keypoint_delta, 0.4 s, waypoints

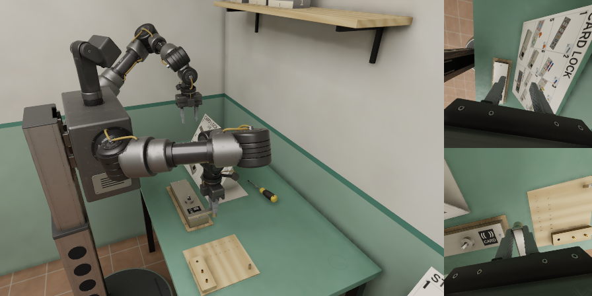R -27 748 897, 2 100 0, 40 -1 -91, 21. L -145 548 1276, 0 100 0, 93 0 37, 50. Base. Camera 874, 0 48 88, 100 -1 0

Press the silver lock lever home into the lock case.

R410500627505499479488499517 L500500500 B500500500
